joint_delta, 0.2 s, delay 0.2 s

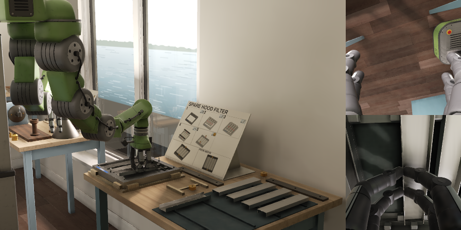R joints -33 17 22 59 138 125 75, 481 73 34, -5 0 -100, -9 100 0, 0, tips 18 -6 145, 18 6 146, -18 6 145, -18 -5 145. L joints 62 -18 71 59 120 148 135, 270 553 148, 0 0 -100, -23 -97 0, 126, tips 18 74 147, 18 -74 147, -18 -74 147, -18 74 147. Torso joints 784. Base. Camera -323 -1514 626, 51 84 -20, 85 -52 0

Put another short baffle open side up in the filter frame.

R496482498524508473518501t500522487i500468479m500469479r500530480 L499501499500500500501500 B500500500
